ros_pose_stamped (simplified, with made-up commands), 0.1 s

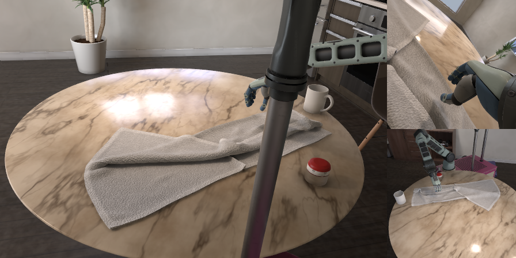R 698 457 842, 0 0 -100, 5 100 0, 33, tips 13 16 104, 17 62 105, 3 62 105, -11 62 103, -24 64 92. Camera -310 122 1337, 75 43 -50, 52 -85 5
pose: {position: {x: 0.6982, y: 0.4571, z: 0.8418}, orientation: {x: -0.025, y: -1.000, z: -0.001, w: 0.001}}
gripper: {position: 0.0333}
thumb: {thumb_x: 0.0128, thumb_y: 0.0162, thumb_z: 0.1044}
index: {index_x: 0.0174, index_y: 0.0625, index_z: 0.1049}
middle: {middle_x: 0.0034, middle_y: 0.0618, middle_z: 0.1051}
ring: {ring_x: -0.0106, ring_y: 0.0625, ring_z: 0.1026}
little: {little_x: -0.0235, little_y: 0.0640, little_z: 0.0922}

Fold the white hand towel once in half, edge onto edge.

pose: {position: {x: 0.6641, y: 0.4989, z: 0.8436}, orientation: {x: -0.029, y: -1.000, z: -0.001, w: 0.001}}
gripper: {position: 0.0334}
thumb: {thumb_x: 0.0127, thumb_y: 0.0163, thumb_z: 0.1044}
index: {index_x: 0.0173, index_y: 0.0625, index_z: 0.1049}
middle: {middle_x: 0.0034, middle_y: 0.0617, middle_z: 0.1051}
ring: {ring_x: -0.0105, ring_y: 0.0625, ring_z: 0.1026}
little: {little_x: -0.0233, little_y: 0.0637, little_z: 0.0914}
